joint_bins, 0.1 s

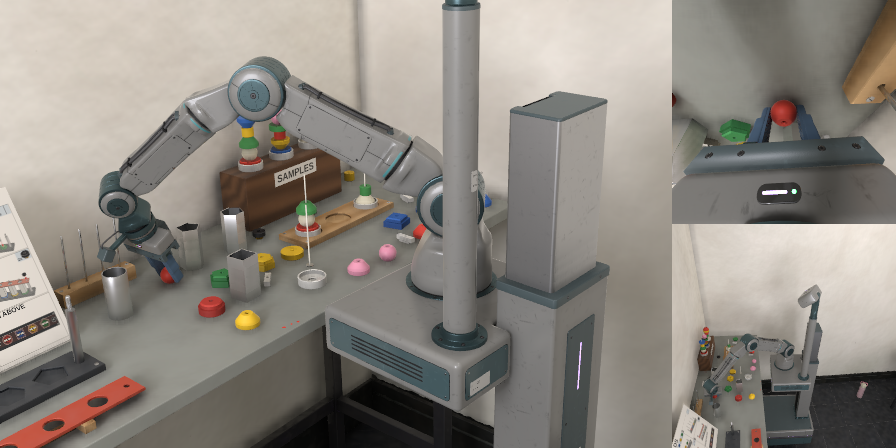R joints -35 53 1 77 -26 64 -48, 575 269 23, 6 -42 -90, 99 14 0, 35. Torso joints 499. Base. Camera -842 1127 789, 67 -63 -39, -70 -71 -5

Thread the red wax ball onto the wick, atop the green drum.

129 123 129 127 129 133 125 0 128 128 128 128
